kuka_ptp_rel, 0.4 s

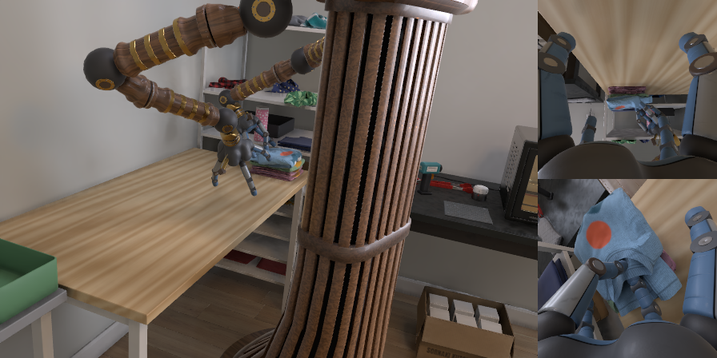R joints 30 72 -116 46 93 -104 -1, 630 -414 885, -66 -25 -71, 66 25 -70, 0, tips 0 -11 178, 117 0 177, 1 3 173, -120 0 175. L joints 37 70 -133 126 13 -43 9, 436 -83 899, 24 -60 -77, 47 76 -44, 195, tips 0 110 179, 110 0 179, 0 -110 179, -110 0 179. Torso joints 477. Base. Camera -718 1112 1427, 62 -72 -32, -74 -67 9

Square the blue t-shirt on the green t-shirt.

R: PTP_REL {A1 -1.64, A2 -0.38, A3 0.45, A4 -3.06, A5 -0.09, A6 -0.25, A7 -1.53}
R: SET_index({index_x -1.8, index_y 0.0, index_z 1.1})
R: SET_ring({ring_x 1.5, ring_y 0.0, ring_z 1.1})
